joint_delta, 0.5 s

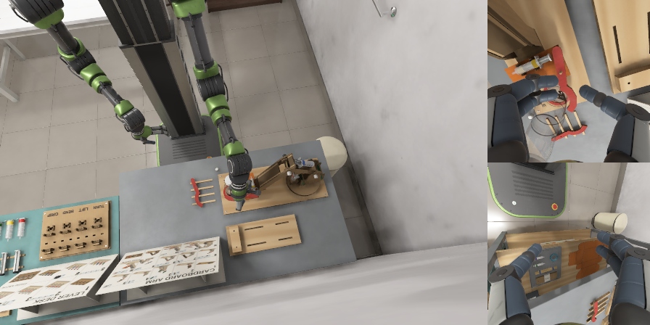R joints -35 -24 103 -9 -85 -66, 235 -56 834, -13 48 -87, -15 86 49, 84, tips 0 -51 146, 12 50 147, -12 50 147. L joints 10 18 73 17 -58 136, 634 316 921, 1 16 -99, 90 -43 -7, 28, tips 0 23 129, 12 -22 130, -12 -22 131. Torso joints 780. Base. Camera 936 276 2096, -36 5 -93, 17 99 -1

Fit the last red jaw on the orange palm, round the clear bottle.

R500500500500500500501t500499500i500500500m500501500 L428527480452422236500t500500500i500500500m500500500 B500500500
